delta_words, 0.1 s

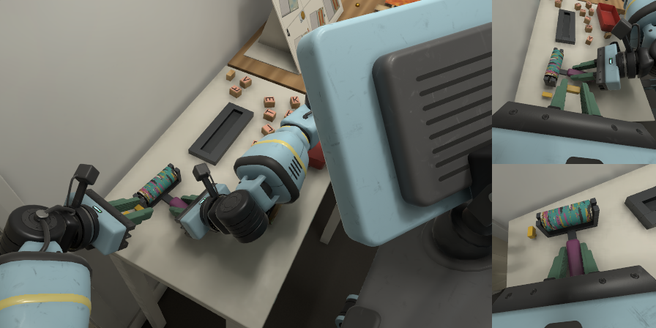R -108 688 412, -61 64 47, 61 0 79, 26. L -169 594 348, 46 63 62, 80 0 -60, 25. Base. Camera 705, 4 79 61, 100 -5 0

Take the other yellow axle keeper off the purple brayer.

R down 7 away 1 tipaway 0 open 31 L left 1 down 1 close 25
